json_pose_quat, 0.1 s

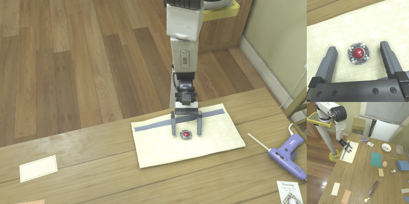R 431 -165 773, 78 -21 -59, -25 -97 1, 68. Camera 834 -384 1490, -60 17 -79, 27 96 0
{"arm": {"position": [0.431, -0.165, 0.773], "rotation": [0.062, 0.885, -0.112, 0.448], "gripper": 0.068}}

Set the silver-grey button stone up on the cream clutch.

{"arm": {"position": [0.429, -0.164, 0.792], "rotation": [0.065, 0.885, -0.110, 0.447]}}
